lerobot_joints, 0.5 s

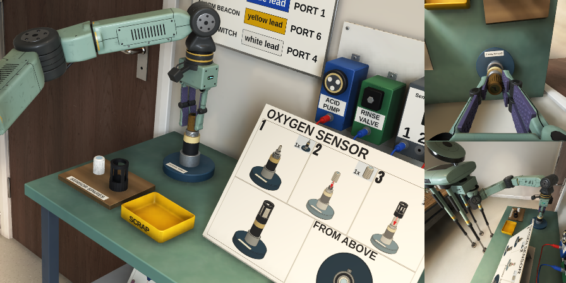R joints -37 102 80 73 81 103 147, 826 0 137, 0 -1 -100, 8 100 -1, 27. Torso joints 618. Base. Camera -187 -857 688, 72 56 -41, 65 -75 11
{"j1.pos": -37.3, "j2.pos": 101.7, "j3.pos": 79.7, "j4.pos": 72.5, "j5.pos": 81.4, "j6.pos": 103.0, "j7.pos": 147.0, "grip.pos": 22, "t1.pos": 618.1, "forward.pos": 0.0, "left.pos": 0.0, "turn_left.pos": 0.0}

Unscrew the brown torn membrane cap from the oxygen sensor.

{"j1.pos": -37.3, "j2.pos": 101.7, "j3.pos": 79.7, "j4.pos": 72.5, "j5.pos": 81.5, "j6.pos": 103.0, "j7.pos": 147.0, "grip.pos": 0, "t1.pos": 618.1, "forward.pos": 0.0, "left.pos": 0.0, "turn_left.pos": 0.0}
